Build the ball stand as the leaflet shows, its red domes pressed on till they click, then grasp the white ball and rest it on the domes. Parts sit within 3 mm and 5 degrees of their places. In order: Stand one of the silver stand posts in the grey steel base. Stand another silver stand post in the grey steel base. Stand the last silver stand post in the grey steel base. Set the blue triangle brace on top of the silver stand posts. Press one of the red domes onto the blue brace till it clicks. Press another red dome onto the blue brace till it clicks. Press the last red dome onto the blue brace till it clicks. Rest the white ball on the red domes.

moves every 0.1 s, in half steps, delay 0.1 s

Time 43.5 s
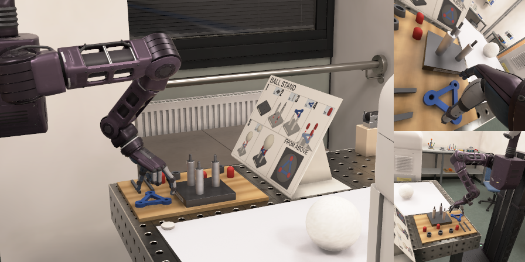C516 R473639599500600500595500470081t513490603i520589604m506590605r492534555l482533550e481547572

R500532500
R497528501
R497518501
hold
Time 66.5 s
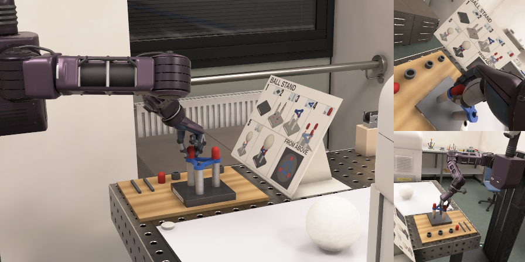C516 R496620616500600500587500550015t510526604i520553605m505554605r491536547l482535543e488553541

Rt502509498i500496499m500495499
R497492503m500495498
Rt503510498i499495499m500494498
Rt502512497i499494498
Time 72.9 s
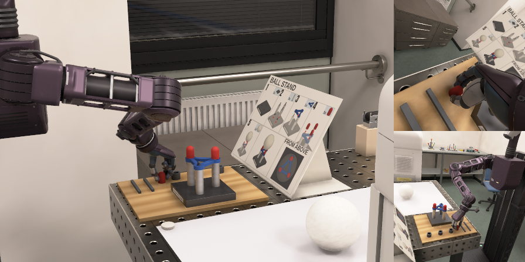C516 R475643635500600500577500563017t513524604i520554605m505553605r491534555l482533549e482570564

R497484501r500500498l501500498
R498470499r500500498
R498460484r500500498l500500498
R498454466
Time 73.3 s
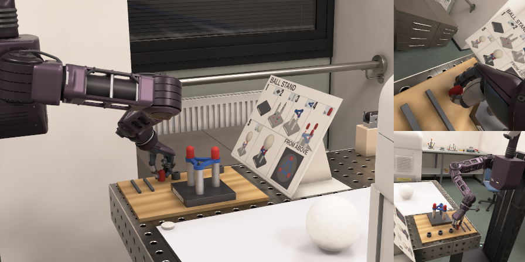C516 R474641635500600500577500563016t513525604i520554605m505553606r491534552l483533547e482568564

R502448442r500500498l500500498
R511440422e526446422
R523434410e523442405
R535434408r500501498l500501498e517434398
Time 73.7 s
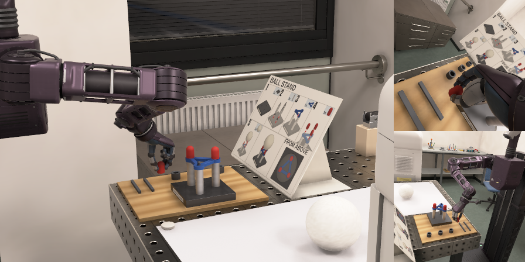C516 R475631626500600500577500563016t513525604i520554605m505553606r492534550l482533545e486561554

R549438415
R564442421
R579444432
R584452446t500511497r500501499l500501499e488452415
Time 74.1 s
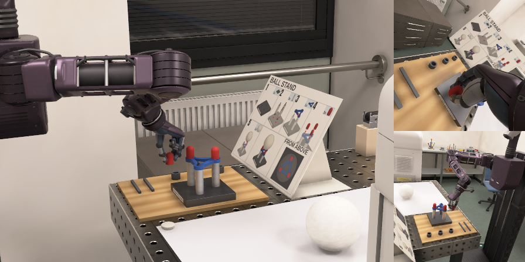C516 R486618607500600500577500563016t513525604i520554605m505553606r492535548l482534543e488548530

R579466461500500500500e488464444
R565480477e491476465
R544498489
R524510495
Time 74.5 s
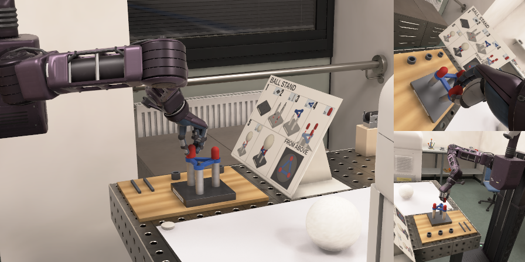C516 R499612601500600500577500564016t513525604i520554605m505553606r492536547l482535542e486543522

R509512500
hold
hold
hold
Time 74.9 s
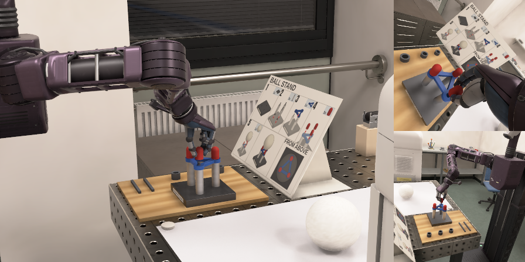C516 R502614600500600500577500564016t513525604i520554605m505553606r492536547l482535542e486544522

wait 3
R497502501
R496508498
R498512499
R497514501
R497514501
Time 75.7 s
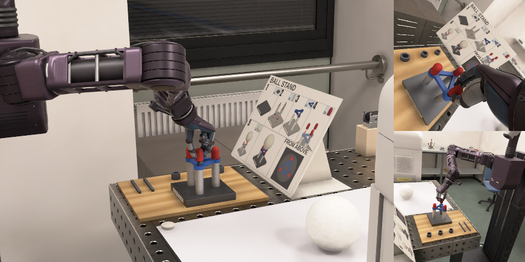C516 R502615600500600500577500564016t513525604i520554605m505553606r492536547l482535542e486545522

R497516501
R497516501
R497516501
R497516501
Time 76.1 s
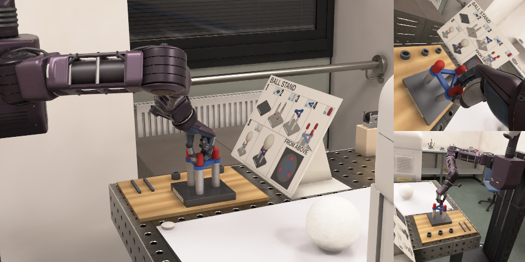C516 R502618600500600500577500564015t513525604i520553605m505553606r492536547l482535542e486547522

R497516501
R499516502
hold
R499500502
